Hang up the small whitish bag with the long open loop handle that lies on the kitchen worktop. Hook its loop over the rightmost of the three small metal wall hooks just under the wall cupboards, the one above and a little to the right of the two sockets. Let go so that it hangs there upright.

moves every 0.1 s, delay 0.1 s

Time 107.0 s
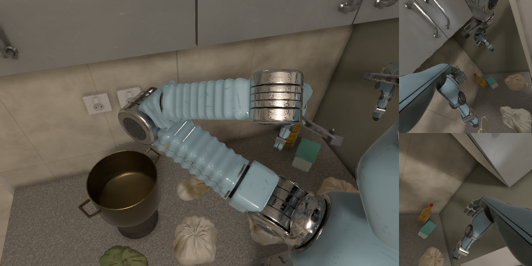C548 R620614385500600500548500588108t516523626i525655627m507655627r489656622l472656603e671569318 L553605354500600500452500412108t516477626i525345627m507345627r489344622l472344603e478598352

hold
L498504506498499499500
L494512516495498498500
R500500500 L490521526491496496500
L487529535489495495500e494550504
L486535537488494495500e489552490
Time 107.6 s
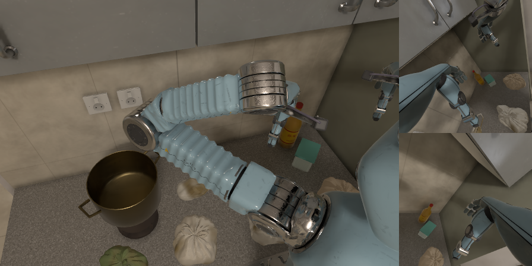C548 R620614385500600500548500588108t516523626i525655627m507655627r489656622l472656603e671569318 L549614364506599487456491411108t516477626i525345627m507345627r489344622l472344603e476614356

L485538535488492495500e486546477
L485539533489492496500e486535470
L485541531490492497500e486526466
L485543529490491497500e487517465
L485545526491490498500e491516472
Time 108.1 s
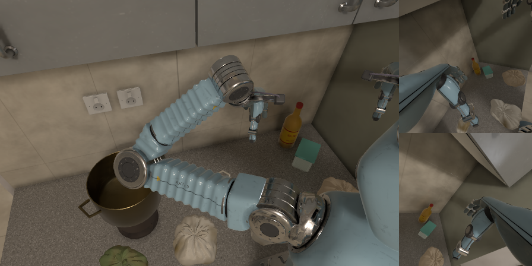C548 R620614385500600500548500588108t516523626i525655627m507655627r489656622l472656603e671569318 L542636382516592465468472410108t516477626i525345627m507345627r489344622l472344603e469632341

L485546523492490498500e496519479
L485547521493491499500e498520483
L485548518494491500500e499518484
L485548515495490500500e500518484
L484548513497490501500e501517483
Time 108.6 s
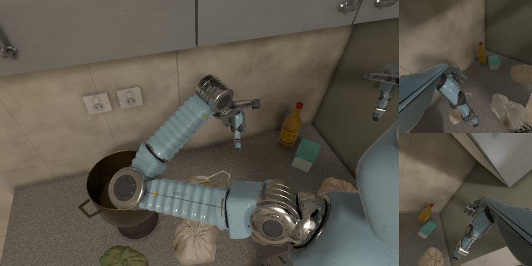C548 R620614385500600500548500588108t516523626i525655627m507655627r489656622l472656603e671570318 L534662392525586455483458411108t516477626i525345627m507345627r489344622l472344603e468641331

L484549511498491502500
L484549510499491502500
L483549508500491502500
L482549507501491503500
L482548506502491503500
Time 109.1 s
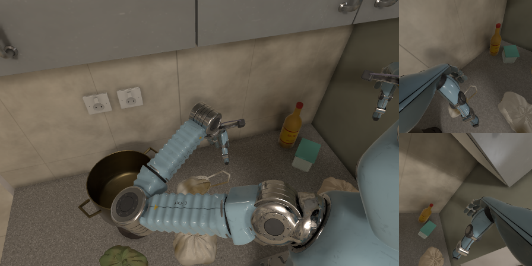C548 R620614385500600500548500588108t516523626i525655627m507655627r489656622l472656603e671569318 L525689397529585457499455411108t516477626i525345627m507345627r489344622l472344603e469651322

L481548506504491503500
L479548505505491504500
L479547505506492504500e511524478
L478546505507492504500
L476545506508492504500
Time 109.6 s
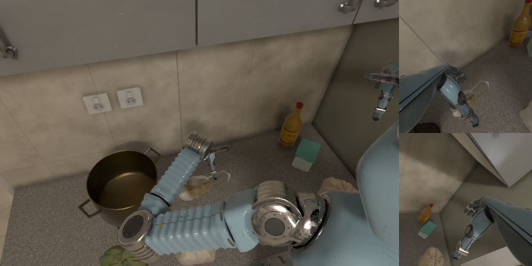C548 R620614385500600500548500588108t516523626i525655627m507655627r489656622l472656603e671569318 L514715401530590469515463408108t516477626i525345627m507345627r489344622l472344603e474662312

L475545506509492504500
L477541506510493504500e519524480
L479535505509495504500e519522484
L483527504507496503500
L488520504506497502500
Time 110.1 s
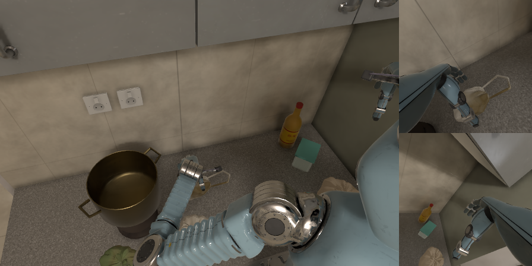C548 R620614385500600500548500588108t516523626i525655627m507655627r489656622l472656603e671569318 L502736405527595485527478406108t516477626i525345627m507345627r489344622l472344603e482672303

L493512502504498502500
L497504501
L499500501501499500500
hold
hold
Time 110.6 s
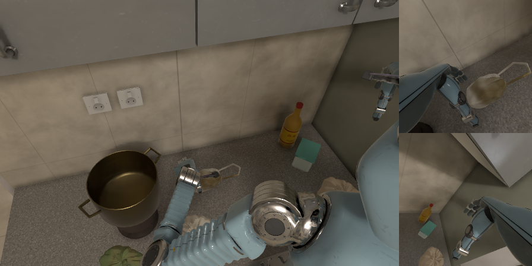C548 R620614385500600500548500588108t516523626i525655627m507655627r489656622l472656603e671569318 L500740406526596490529482406108t516477626i525345627m507345627r489344622l472344603e484674302

L507499506500500499500t500499500r500503500l500501501
L514499512500500498500t500497501i500503501m500501500
L519503517499500497500t500498500i500503500m500503500
L522509519499500496500t500497501i500503501m500502500
L518518513499500497500t500493501i500504502m500503501
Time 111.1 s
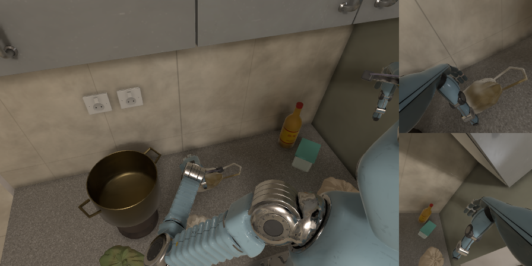C548 R620614385500600500548500588108t516523626i525655627m507655627r489656622l472656603e671569318 L508741413531594489528479406108t516474627i525348628m506347627r489347622l472345604e487678309

L511527504t500499500i500501500m500501500
L507528499t500498500i500503500m500502500e514513501
L504524498501500500500t500504499i500498499m500499500e513511500
L503518498i500498499m500499500e509507500
L502512499e506504501
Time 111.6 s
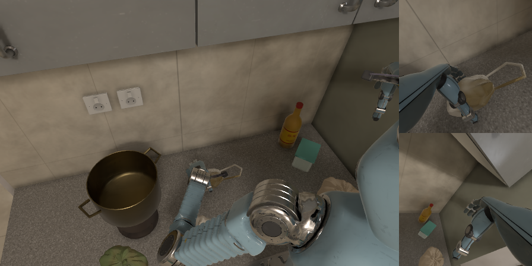C548 R620614385500600500548500588108t516523626i525655627m507655627r489656622l472656603e671569318 L512754414532594488528479406108t516473627i525349628m506348628r489347622l472345604e493684312

L501506499500500500500e503503500
hold
L500500500
hold
Lt500495500i500506500m500505500r500506500l500503502
Lt500493502i500512500m500511500r500512500l500510502
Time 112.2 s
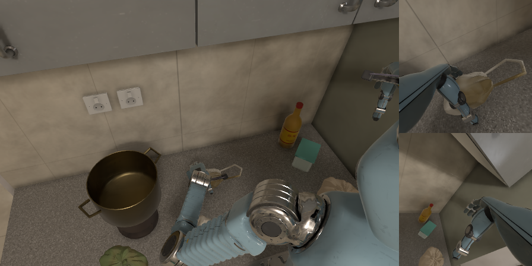C548 R620614385500600500548500588108t516523626i525655627m507655627r489656622l472656603e671570318 L512756414532594488528479406108t516474627i525349627m506349628r489348622l472346605e494684312

Lt500489501i500512500m500512500r500512500l500512501
Lt500487501i500512500m500512500r500512500l500511499
Lt500489500i500512500m500512500r500512500l500511499
Lt500496501i500501500m500499500r500501500l500503500
Lt500497500i500500501m500498500r500501500
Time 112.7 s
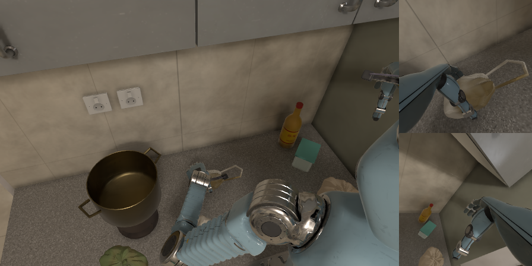C548 R620614385500600500548500588108t516523626i525655627m507655627r489656622l472656603e671570318 L512756414532594488528479406088t516467628i525363627m506362627r489363622l472364606e494684312

Lt500493500i500503501m500499500
Lt500492501i499507501m500504500r500502501
Li499508501m500505500l500501500
Lt499493502l500502500
Lt499493500
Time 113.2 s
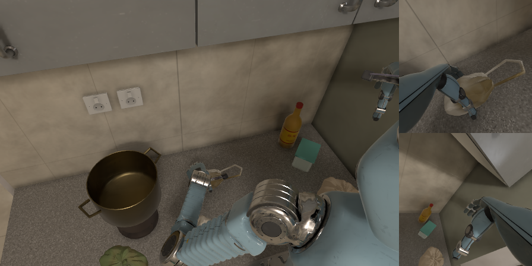C548 R620614385500600500548500588108t516523626i525655627m507655627r489656622l472656603e671570318 L512756414532594488528479406084t517463629i524363628m506362627r489362623l472363606e494684312

Li500507501
L500498499m500503500
L500488500
L499475501501499499500l500501500
L499462500503497496500t500493501i500508500m500505500l500503500
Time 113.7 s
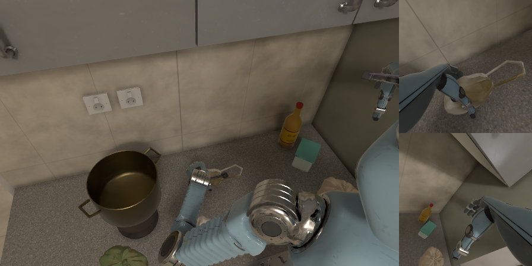C548 R620614385500600500548500588108t516523626i525655627m507655627r489656622l472656603e671570318 L512751414532594489529479406081t516461628i525364628m506363627r489362623l472364606e492683311

L498453498506495494500e493492483
L496451499508493492500t500493501i500508500m500505500l500501500e496495480
L494452500509491490500e498496480
L492453500510491488500t500493501i500507500m500504500r500501500l500501500e499496481
L490452501510491488500
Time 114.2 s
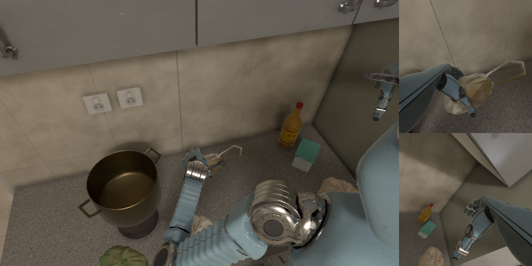C548 R620614385500600500548500588108t516523626i525655627m507655627r489656622l472656603e671569318 L510724414547588508539487409077t516459628i525367627m506365627r489363623l472366606e490680301

L489453501510490489500
L489453501510490489500
L488454502511491489500
L488454503511491489500
L487454502510491489500
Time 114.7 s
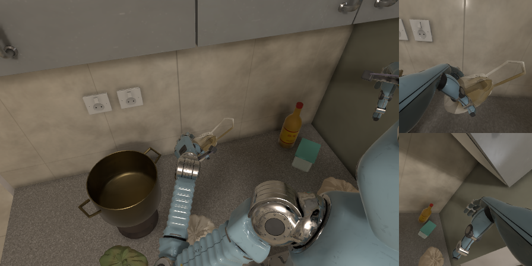C548 R620614385500600500548500588108t516523626i525655627m507655627r489656622l472656603e671569318 L504698417561572534553495416074t516458629i525368627m506366627r489363623l472366606e490679295

L486454502510491489500e507506499
L486455503510491489500e508508503
L486455503510490489500e507507506
L485455503511490489500
L485455503511491490500
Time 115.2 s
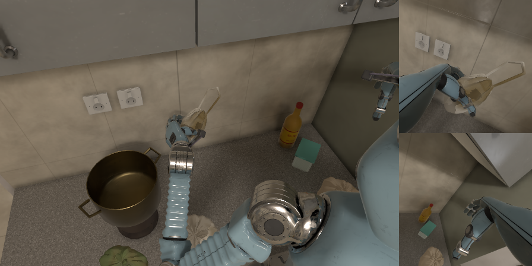C548 R620614385500600500548500588108t516523626i525655627m507655627r489656622l472656603e671569318 L496672419565550557567497426074t516457629i525368627m506366627r489363623l472366606e493682297

L486455503510491490500
L486455504510491489500
L486455504511491489500t501495500i499506500m500503500r500501500l500502501
L486455503511491489500
L486455503510490489500t501494500i500507500m500505500
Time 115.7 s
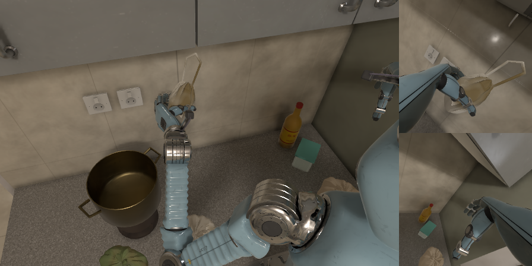C548 R620614385500600500548500588108t516523626i525655627m507655627r489656622l472656603e671569318 L487646422562523575578494438073t516457628i524368627m506367627r489364623l472367607e495685308

L487456503510491490500t500493500i500508500r500501500e504503535
L489461502509492491500m500505500e503501533
L491467502508493492500t500493501
L493475501506495494500
L496482501504496496500
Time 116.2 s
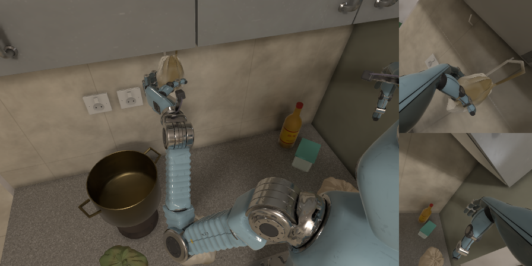C548 R620614385500600500548500588108t516523626i525655627m507655627r489656622l472656603e671569318 L481625424553502585585489448070t517455628i525369627m506368627r489365623l472368607e495684324

L498490500503498498500
Lt500494500i500508501m500505500r500501500
hold
hold
L495497511
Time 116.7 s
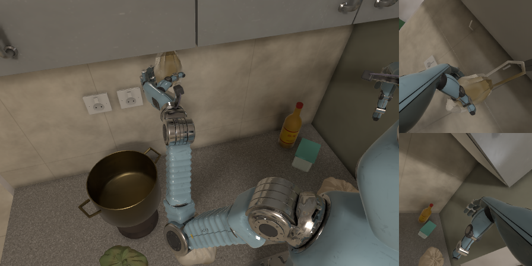C548 R620614385500600500548500588108t516523626i525655627m507655627r489656622l472656603e671569318 L480622424551499586585489449069t517455628i525371628m506369628r489365623l472368607e495684326

L490495522
L489496525
L490498523
L492500519
L495503517
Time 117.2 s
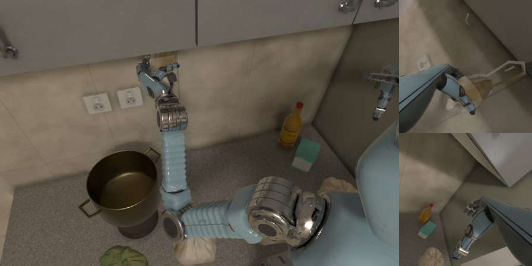C548 R620614385500600500548500588108t516523626i525655627m507655627r489656622l472656603e671569318 L475621436551499586585489449068t517455628i525371628m506369628r489365623l472368607e493680334

L497508513
L498512508
L498512504t499493501i499508500m500505500r500501500
L499509503
L500508502
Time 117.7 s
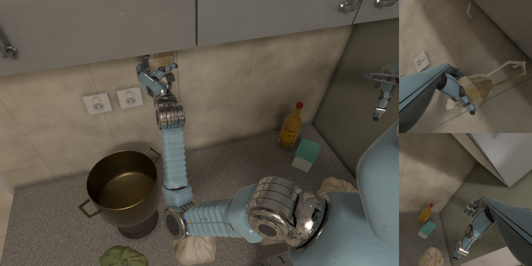C548 R620614385500600500548500588108t516523626i525655627m507655627r489656622l472656603e671569318 L474627441551499586585489449067t516454629i524371628m506370628r489366623l472368607e495681334

L500505502
L500503501
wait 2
L500502500t500497500i500504500m500502500
L500503500t499500500i500499500m500500501
Lt500501501i500498500m500498500r500498500l500498500
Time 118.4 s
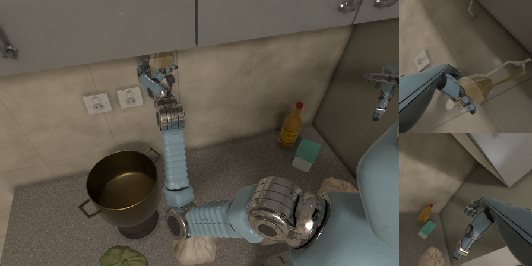C548 R620614385500600500548500588108t516523626i525655627m507655627r489656622l472656603e671569318 L474628442551499586585489449066t517453629i525371628m506370628r489366623l472368607e496682334

L499503500t500503499i500496500m500496500r500495500l500495500
Lt500512499i500484500m500485499r500485500l500486500
L500501499t500519497i499476499m500477499r500480500l499478495
L499501491t500517498i500483499m500480498l500485497
L497501481t500513498i500490499m500490499
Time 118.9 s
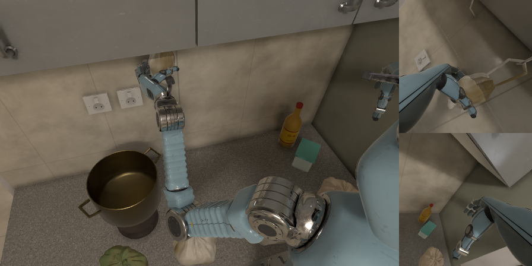C548 R620614385500600500548500588108t516523626i525655627m507655627r489656622l472656603e671569318 L474629441551499586585489449102t516468628i524350628m506350628r489348623l471348604e496682333

L496503471r500498499l502502502e500506477
L495504465t500504499l501501501
L494504462
L494504463500500500500t500501499l500499499
L495504467l499498499
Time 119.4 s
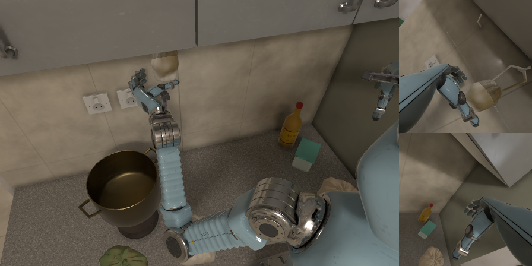C548 R620614385500600500548500588108t516523626i525655627m507655627r489656622l472656603e671569318 L470631424551499586586489450108t516477626i525344627m507344627r489344622l473346605e495685316

L496503472
L497502479
L498501485
L499500492
hold
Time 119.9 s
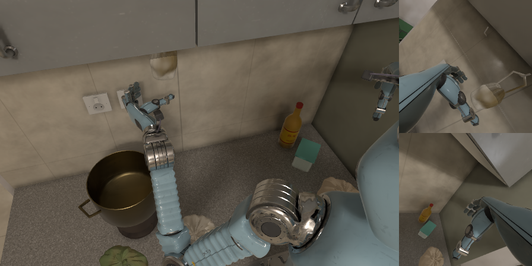C548 R620614385500600500548500588108t516523626i525655627m507655627r489656622l472656603e671569318 L468633412551499586586489450108t517475627i525344627m507344627r489344622l472345603e496685305

hold
hold
hold
hold
hold
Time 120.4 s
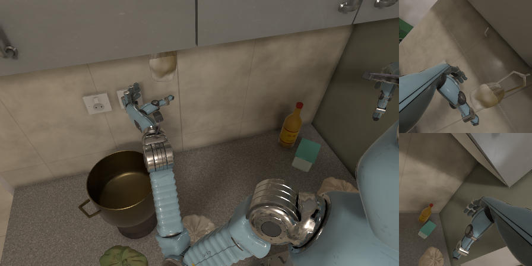C548 R620614385500600500548500588108t516523626i525655627m507655627r489656622l472656603e671569318 L468633412551499586585489449108t517475627i525344627m507344627r489344622l472345603e496685305

hold
hold
hold
hold
hold
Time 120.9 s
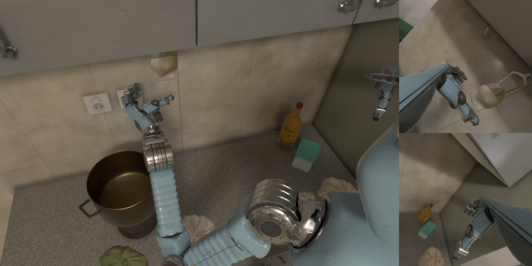C548 R620614385500600500548500588108t516523626i525655627m507655627r489656622l472656603e671569318 L468633412551499586585489449108t517475627i525344627m507344627r489344622l472345603e496685305

hold
hold
hold
hold
hold
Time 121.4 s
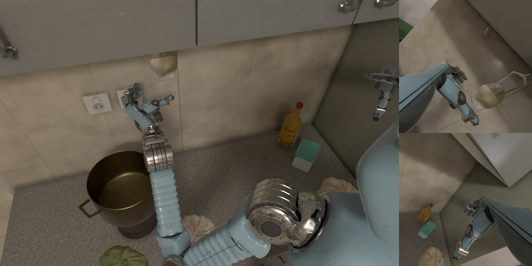C548 R620614385500600500548500588108t516523626i525655627m507655627r489656622l472656603e671569318 L468633412551499586585489449108t517475627i525344627m507344627r489344622l472345603e496685305

done
